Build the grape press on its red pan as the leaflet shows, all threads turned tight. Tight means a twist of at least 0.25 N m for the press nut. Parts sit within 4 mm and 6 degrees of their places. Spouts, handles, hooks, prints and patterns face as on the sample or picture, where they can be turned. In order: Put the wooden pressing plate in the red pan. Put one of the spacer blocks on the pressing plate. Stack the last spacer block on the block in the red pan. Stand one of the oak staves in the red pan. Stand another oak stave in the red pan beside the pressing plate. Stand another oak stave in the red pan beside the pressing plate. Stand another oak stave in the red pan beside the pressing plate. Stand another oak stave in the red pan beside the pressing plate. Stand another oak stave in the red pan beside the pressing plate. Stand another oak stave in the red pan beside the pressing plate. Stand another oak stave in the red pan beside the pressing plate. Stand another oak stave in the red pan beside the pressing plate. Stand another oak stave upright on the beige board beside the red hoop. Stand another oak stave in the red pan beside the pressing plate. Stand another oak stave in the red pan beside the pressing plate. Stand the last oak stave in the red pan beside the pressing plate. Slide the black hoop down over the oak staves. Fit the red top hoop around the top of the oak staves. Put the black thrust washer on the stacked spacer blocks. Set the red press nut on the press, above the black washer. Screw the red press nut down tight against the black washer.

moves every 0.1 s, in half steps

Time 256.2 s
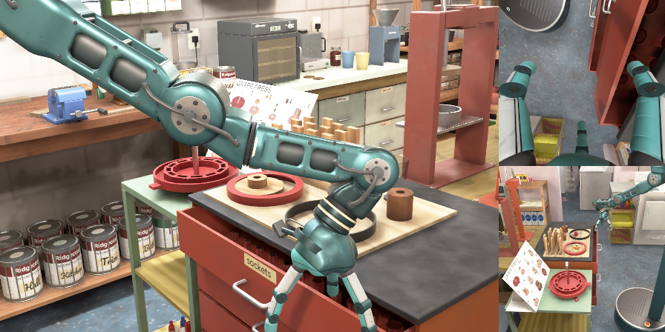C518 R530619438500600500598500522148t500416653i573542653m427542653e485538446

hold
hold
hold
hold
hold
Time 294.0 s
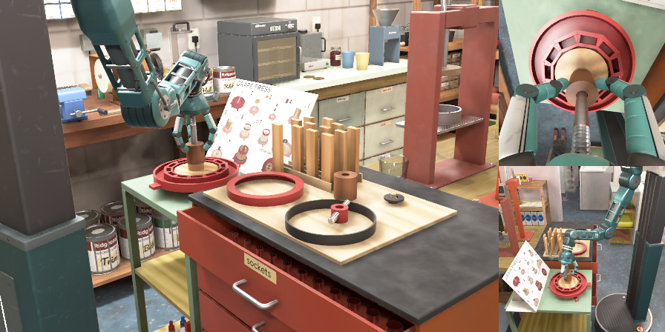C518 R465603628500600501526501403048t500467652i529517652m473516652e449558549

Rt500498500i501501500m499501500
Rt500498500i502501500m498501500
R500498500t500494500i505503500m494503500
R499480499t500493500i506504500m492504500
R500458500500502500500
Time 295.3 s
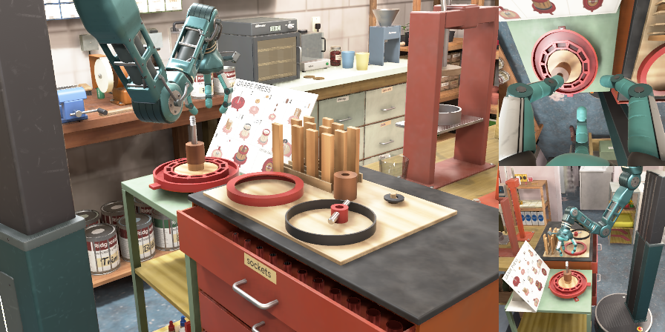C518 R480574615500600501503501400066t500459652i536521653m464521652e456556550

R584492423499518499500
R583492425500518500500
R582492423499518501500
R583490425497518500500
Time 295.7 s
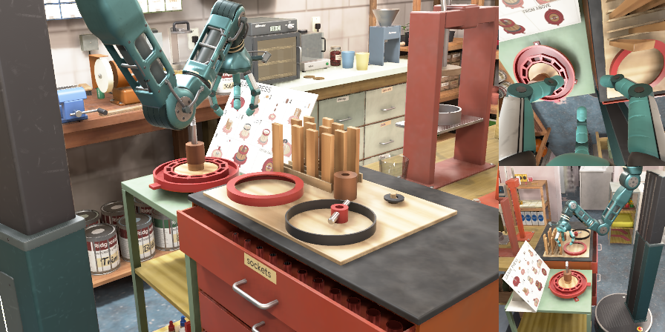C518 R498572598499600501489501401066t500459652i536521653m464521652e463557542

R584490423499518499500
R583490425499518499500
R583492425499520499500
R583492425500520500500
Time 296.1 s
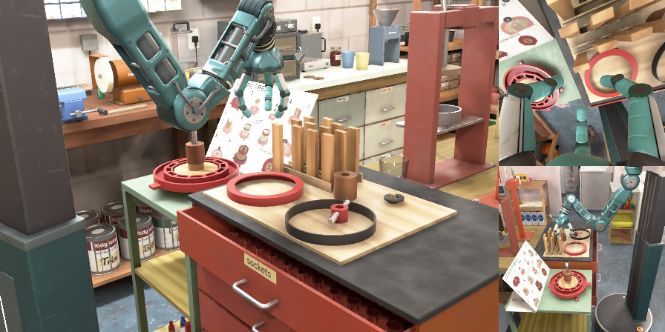C518 R516570582500600501475500403066t500459652i536521653m464521652e471556536

R583490425500518500500
R583490425499518499500
R583490425499518499500
R583492425499518499500
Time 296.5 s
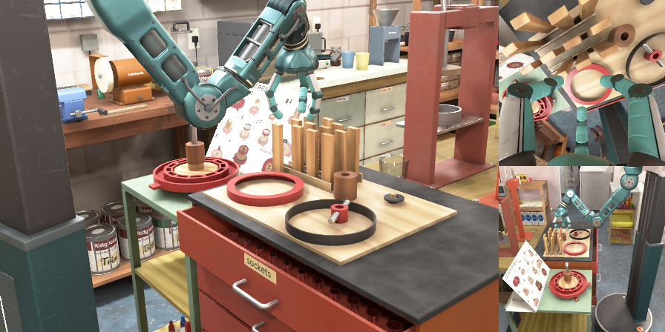C518 R534568565500600501462501407066t500459652i536521653m464521652e481553530

R583498425499520499500
R580510425499522499500
R570536434500524500500
R558564448500526500500
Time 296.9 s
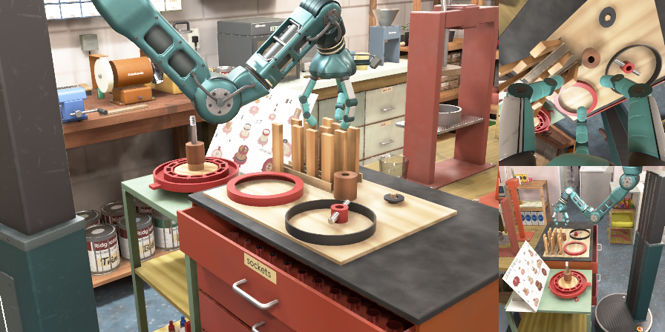C518 R551571550500600501448500415066t500459652i536521653m464521652e488549523

R536590468499524499500
R516598485499520499500
R503582497499514499500
R499556501499510499500
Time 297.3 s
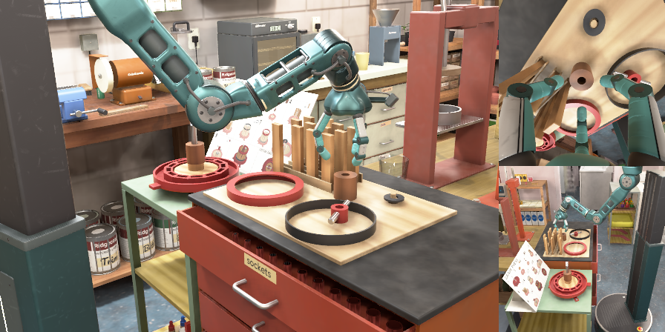C518 R556589545499600500436499423066t500459652i536521653m464521652e484553520

R499528501
hold
hold
R499500501
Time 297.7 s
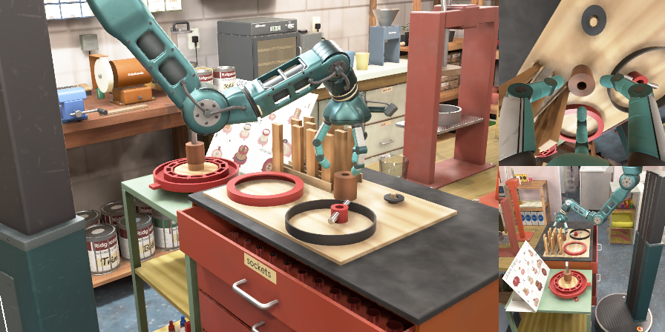C518 R556593545500600500434499425066t500459652i536521653m464521652e482554520

hold
hold
hold
hold
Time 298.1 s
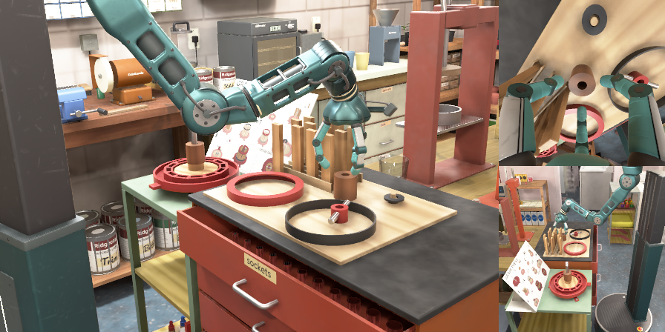C518 R556593545500600500434500425066t500459652i536521653m464521652e482554520

R500514500
R500530500
R500536500
R500532500
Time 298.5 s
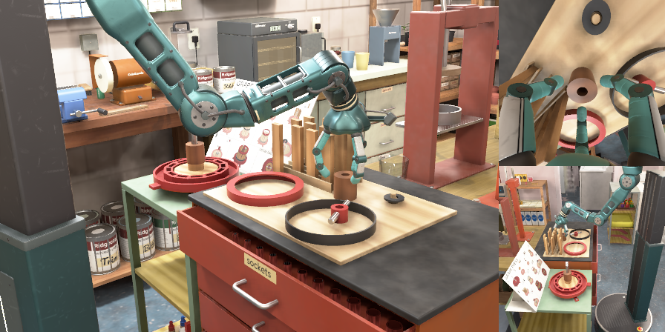C518 R556598545499600500434499425066t500459652i536521653m464521652e481555520

R500520500
hold
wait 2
Rt500504500i496497500m504497500
hold
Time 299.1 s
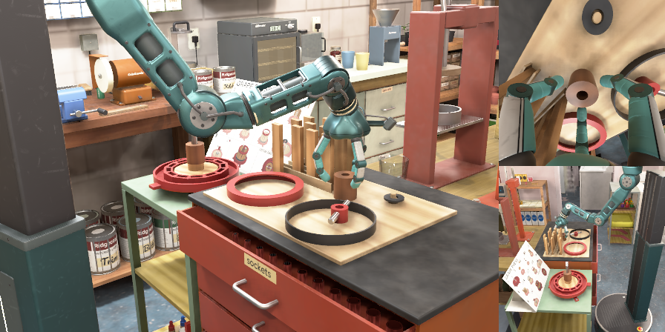C518 R556600545500600500434500425064t500460652i535520653m465520652e481555520

Rt500504500i496497500m504497500
Rt500504500i495497500m504497500
Rt500504500m504497500
Rt500504500i496497500m504498500
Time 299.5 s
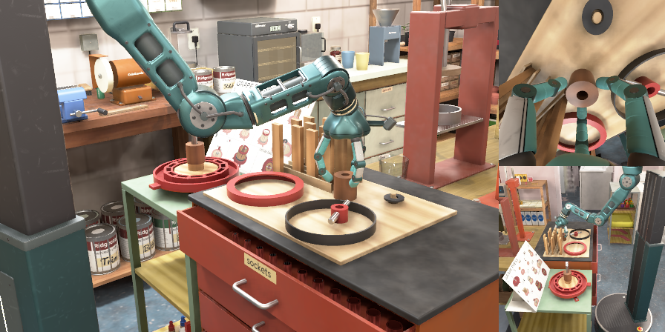C518 R556600545500600500434500425053t500465652i530517653m470518652e481555520

Rt500504500i495497500m504497500
Rt500504500i499500500m501499500
Rt500502499i496498498m504498498
Rt500507498i489494496m511494496
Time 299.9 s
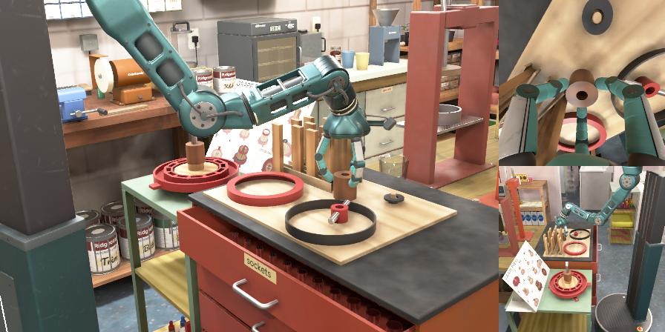C518 R556600545500600500434500425048t500468652i528516653m472516653e481555520

Rt500512496i483490493m517490493
Rt500513496i483490493
R500490500
R500472500
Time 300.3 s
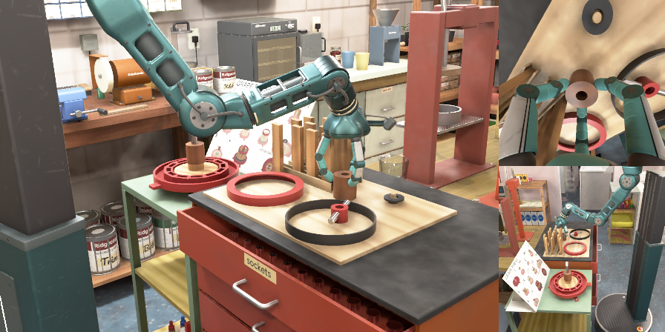C518 R556600545500600500434499425045t500469652i527515652m473516652e481555520

R500446500501496499500
R500420500501488499500
R500402500500484500500
R500394500499482501500
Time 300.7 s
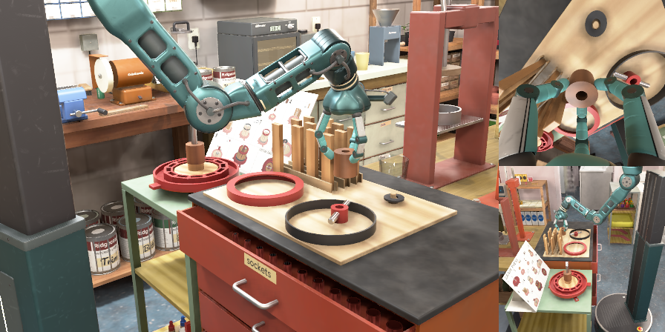C518 R556587545501600500438501421045t500469652i527515652m473516652e485552520

R494396505499480501500
R482400516500478500500
R462426535500476500500
R438464556500478503500
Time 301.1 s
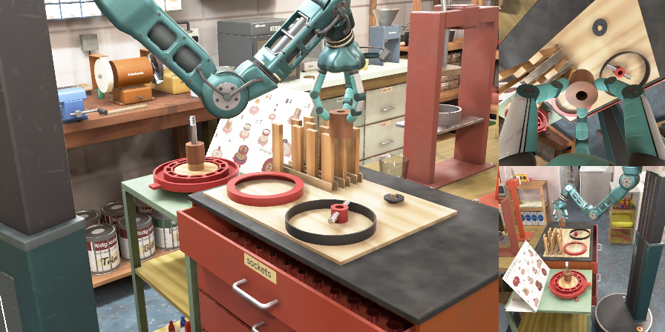C518 R552564549501600500453501412045t500469652i527515652m473516652e492547523

R423490570500480503500
R420498575499480501500
R417500575500480500500
R419502574501480501500
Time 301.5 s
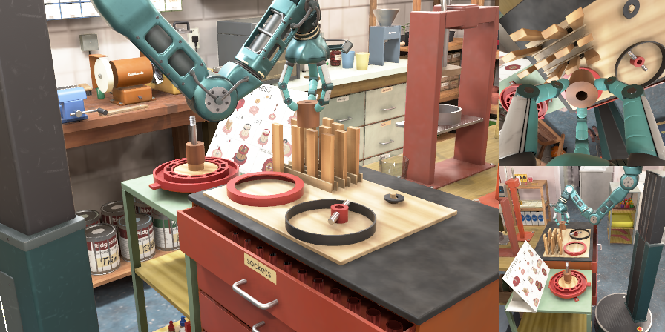C518 R535563564501600499467500406045t500469652i527515652m473516652e484550530

R420502573501482501500
R423502573501482501500
R421502574501480501500
R420502573499480501500
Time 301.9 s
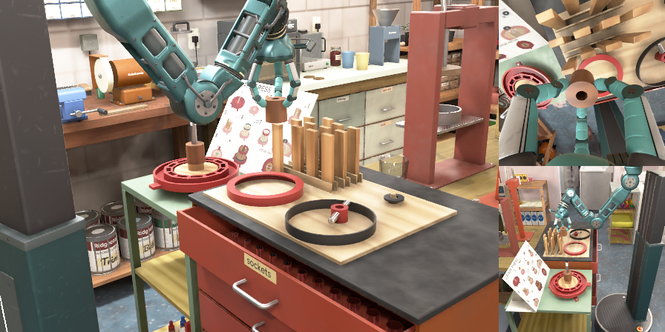C518 R518563580500600500481500402045t500469652i527515652m473516652e476553538

R420500573499480501500
R420502573501480501500
R420502573501480501500
R420502573500480500500
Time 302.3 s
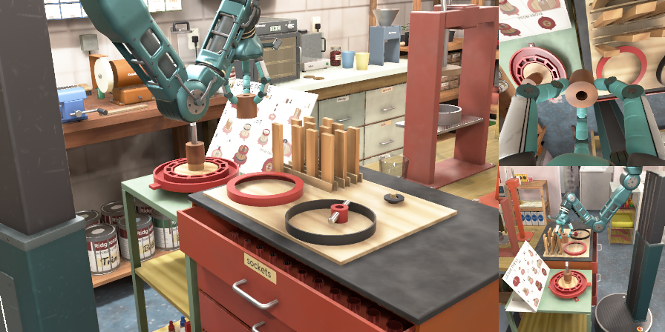C518 R501564596500600499496499400045t500469652i527515652m473516652e468554546

R421502574500482500500
R421502574501482501500
R420502573501480501500
R422502571501480501500
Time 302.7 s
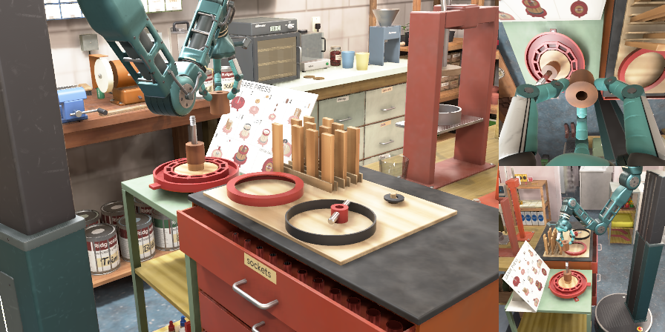C518 R486564610500600499508499400045t500469652i527515652m473516652e461552554

R423502570501480501500
R426500570503482500500
R438506556501486499500
R462518535500490500500
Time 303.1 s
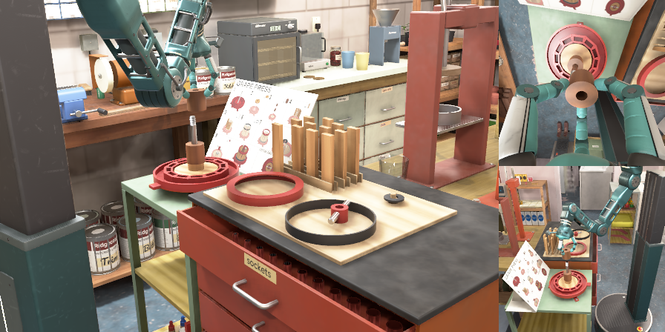C518 R468565626500600499523499403045t500469652i527515652m473516652e454549561

R482520516
R496510504
hold
hold
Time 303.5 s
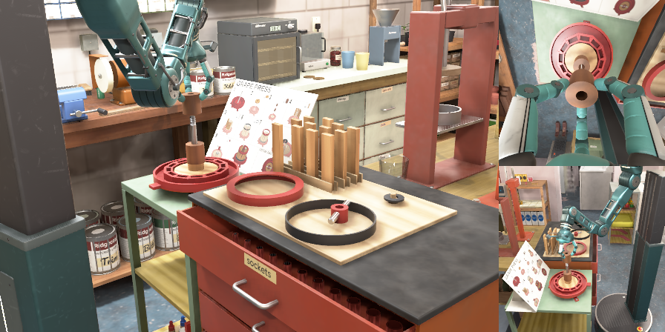C518 R465568628500600499525499403045t500469652i527515652m473516652e453550562

hold
hold
R500502500
R500506500503500500500
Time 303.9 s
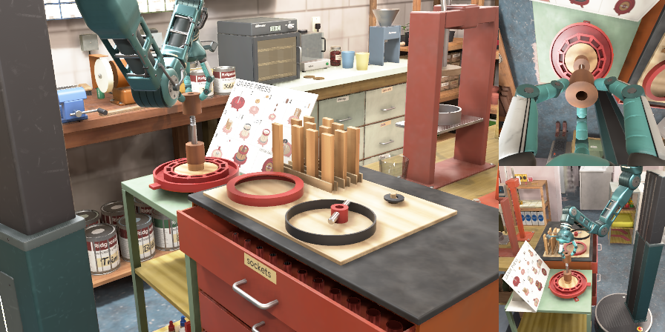C518 R465568628500600499525499403045t500469652i527515652m473516652e453550561

R501508499
R501508499503500500500
R500508500
R500510500
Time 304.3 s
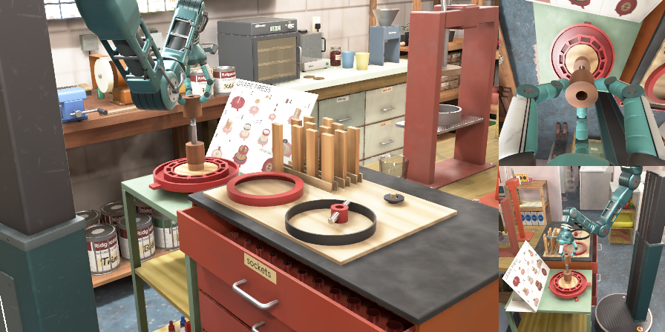C518 R466570628500600501525501403045t500469652i527515652m473516652e453551560

R500510500
R499510499
R499508499
hold
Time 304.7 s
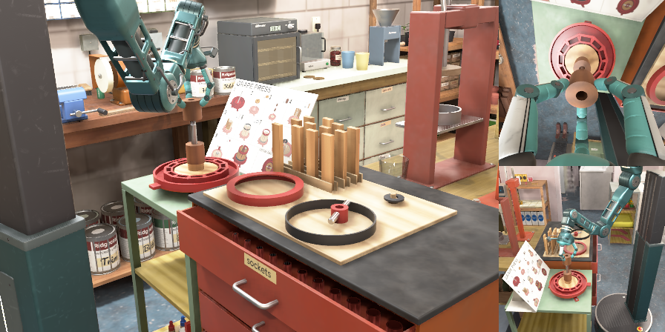C518 R465572628500600501525501403045t500469652i527515652m473516652e452552559

hold
hold
R500516500
R500538500
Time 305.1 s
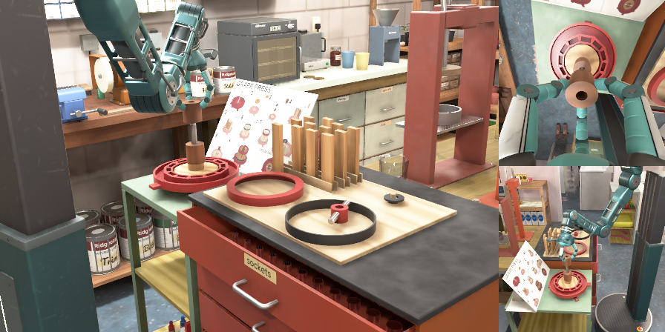C518 R465575628500600501525501403045t500469652i527515652m473516652e452552558

R501560499
R501568499
R500560500
R500544500
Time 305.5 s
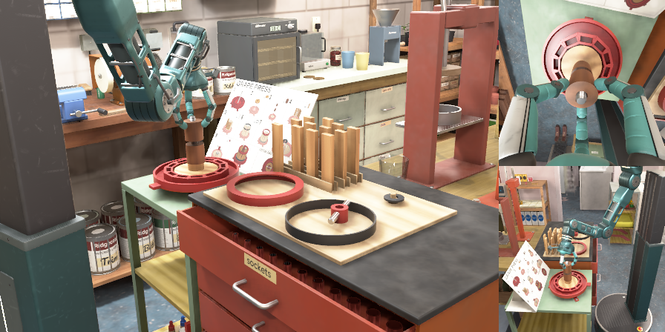C518 R466588628500600501525501403045t500469652i527515652m473516652e451556553

R500524500
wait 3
Rt500506498i492496498m508495498
Rt500501500i499500500m501500500
Rt500499500i501500500m499500500
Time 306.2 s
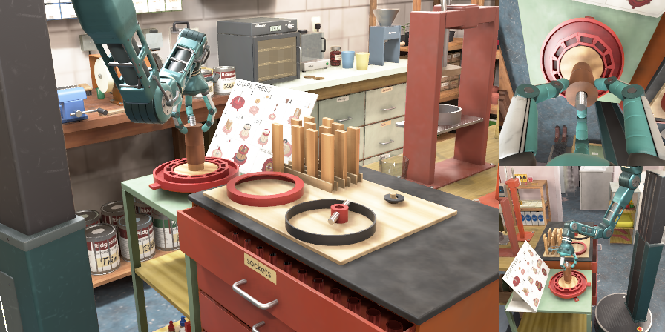C518 R466589628500600501525501403047t500468652i528516653m472516652e450556552

Rt500498500i501501500m499501500
Rt500498500i501501500m498501500
Rt500498500i502501500m498501500
Rt500495500i505503500m495503500
Rt500495500
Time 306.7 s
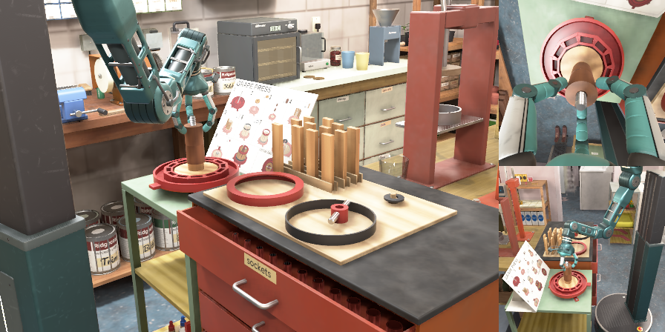C518 R466589628500600501525501403054t500464653i530518653m469518653e450556552

Ri504502500
hold
hold
hold
R500484500t500506500i495497500m505497500
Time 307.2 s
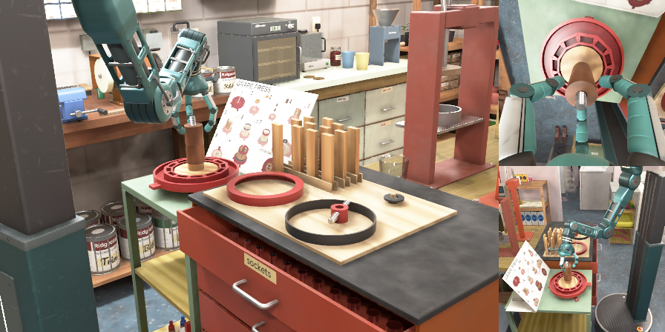C518 R466589628500600501525501403062t500461653i534520653m466520653e450556552

R501464499500502500500t500511500i490494500m510494500
R512444492499510499500t500512500i489494500m511494500
R525438480494518497500t500512500i489494500m511494500
R550452463492524494500t500503499i496498499m503498499
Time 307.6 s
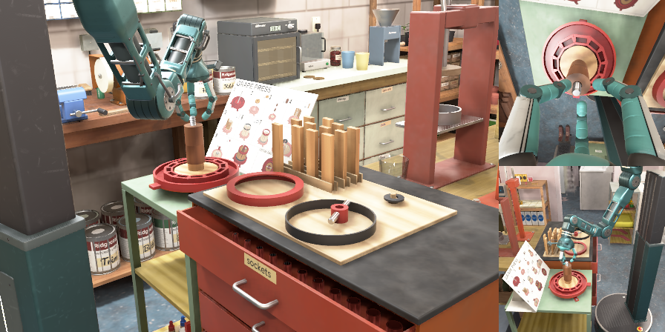C518 R468579626501600500519500402036t500474653i523513653m477513653e452554555

R572474445492526494500t500507497i491495496m509495496
R581486437492526494500t500503500i497498500m503498500
R584486437492526494500t500504500i495497499m505497499
R584486437490526492500t500506498i491495496m508495496
